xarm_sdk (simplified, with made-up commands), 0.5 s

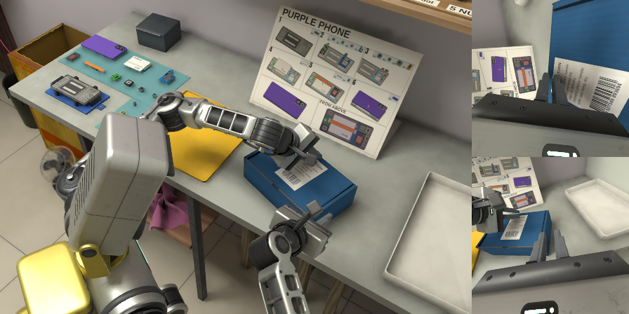R 478 -138 155, 85 31 -42, 34 -94 0, 16. L 603 48 101, 71 -3 -70, -70 4 -71, 8. Base. Camera 25 -558 973, 34 59 -73, 87 -49 1
right.set_servo_cartesian([478.2, -138.0, 155.0, 179.9, -64.9, 19.8])
right.set_gripper_position(125)
left.set_servo_cartesian([603.0, 48.1, 100.5, -134.8, 0.2, -92.8])
left.set_gripper_position(64)
base.move(0.0, 0.0, 0.0)

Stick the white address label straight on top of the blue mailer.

right.set_servo_cartesian([478.1, -137.9, 155.3, 179.9, -64.9, 19.8])
right.set_gripper_position(129)
left.set_servo_cartesian([589.1, 46.2, 128.3, -134.8, 0.2, -92.8])
left.set_gripper_position(70)
